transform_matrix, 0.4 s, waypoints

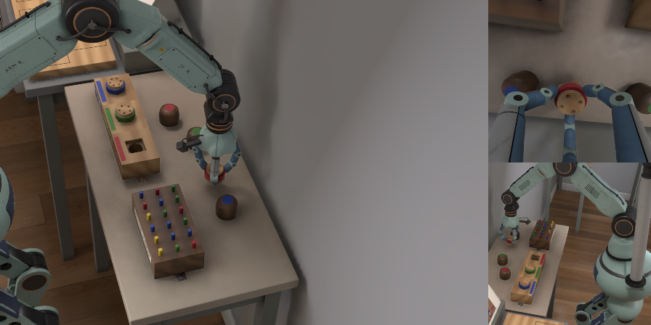R 534 -85 52, -1 0 -100, 39 92 0, 41, tips 0 -28 146, 26 15 146, -24 14 146. Base. Camera 84 -1274 1427, 28 63 -72, 94 -33 7
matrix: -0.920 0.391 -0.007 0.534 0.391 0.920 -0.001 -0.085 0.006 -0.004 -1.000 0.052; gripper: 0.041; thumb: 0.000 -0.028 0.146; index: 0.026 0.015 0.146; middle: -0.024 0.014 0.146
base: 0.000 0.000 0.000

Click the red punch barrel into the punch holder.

matrix: -0.850 0.527 -0.008 0.485 0.527 0.850 0.000 -0.045 0.007 -0.004 -1.000 0.091; gripper: 0.026; thumb: 0.000 0.004 0.129; index: -0.014 -0.008 0.117; middle: 0.016 -0.009 0.116
